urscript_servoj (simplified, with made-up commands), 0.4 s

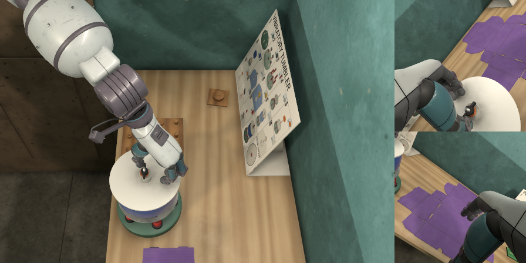R joints 54 42 -37 137 30 -104 55, 563 -149 207, 0 -1 -100, 100 0 0, 119, tips 21 -14 152, 30 130 154, 6 130 154. L joints 127 52 -116 105 84 -51 27, 721 218 223, -17 10 -98, -86 46 20, 50, tips 24 -21 154, 34 -91 155, 9 -91 154. Torso joints 496. Base. Camera 756 -258 1098, 7 55 -83, 100 -8 3
right: servoj([0.9431, 0.7283, -0.6451, 2.3963, 0.5259, -1.8203, 0.9555])
right: rq_move(0)
right: set_thumb([0.021, -0.014, 0.152])
right: set_index([0.030, 0.130, 0.154])
right: set_middle([0.006, 0.130, 0.154])
left: servoj([2.2161, 0.9076, -2.0291, 1.8274, 1.4700, -0.8986, 0.4664])
left: rq_move(148)
left: set_thumb([0.024, -0.021, 0.154])
left: set_index([0.034, -0.091, 0.155])
left: set_middle([0.009, -0.091, 0.154])
set_torso([0.496])
set_base([0.000, 0.000, 0.0000])

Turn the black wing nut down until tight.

right: set_middle([0.006, 0.130, 0.155])
left: servoj([2.2116, 0.9011, -2.0251, 1.8117, 1.4766, -0.8997, 0.4589])
left: rq_move(154)
left: set_thumb([0.019, -0.024, 0.153])
left: set_index([0.034, -0.091, 0.154])
set_base([0.000, 0.000, -0.0005])
